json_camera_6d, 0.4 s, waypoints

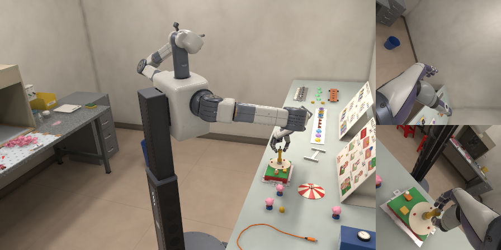R 490 132 1683, 8 90 43, -99 1 16, 27, tips 15 26 124, 24 67 125, 6 68 125, -10 40 60, -22 39 55. L 61 -527 1925, 84 -31 44, 45 -3 -89, 96, tips 15 12 123, 21 -106 124, 4 -106 125, -13 -107 122, -28 -104 102. Base. Camera 990, -8 -91 -42
{"right": {"position": [0.490, 0.132, 1.683], "rotation": [-0.139, 0.435, -0.890, -0.987, 0.014, 0.161], "gripper": 0.027, "thumb": [0.015, 0.026, 0.124], "index": [0.024, 0.067, 0.125], "middle": [0.006, 0.068, 0.125], "ring": [-0.010, 0.040, 0.060], "little": [-0.022, 0.039, 0.055]}, "left": {"position": [0.061, -0.527, 1.925], "rotation": [-0.291, -0.950, -0.118, 0.455, -0.029, -0.890], "gripper": 0.096, "thumb": [0.015, 0.012, 0.123], "index": [0.021, -0.106, 0.124], "middle": [0.004, -0.106, 0.125], "ring": [-0.013, -0.107, 0.122], "little": [-0.028, -0.104, 0.102]}, "base": [0.000, 0.000, 0.000]}

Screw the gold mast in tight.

{"right": {"position": [0.489, 0.131, 1.684], "rotation": [0.723, 0.233, -0.650, -0.686, 0.357, -0.635], "gripper": 0.027, "thumb": [0.015, 0.026, 0.124], "index": [0.024, 0.069, 0.125], "middle": [0.006, 0.068, 0.125], "ring": [-0.010, 0.040, 0.066], "little": [-0.021, 0.039, 0.059]}, "left": {"position": [0.061, -0.527, 1.925], "rotation": [-0.291, -0.950, -0.118, 0.454, -0.028, -0.891], "gripper": 0.096, "thumb": [0.015, 0.012, 0.123], "index": [0.021, -0.106, 0.124], "middle": [0.004, -0.106, 0.125], "ring": [-0.013, -0.107, 0.122], "little": [-0.028, -0.104, 0.102]}, "base": [0.000, 0.000, 0.000]}
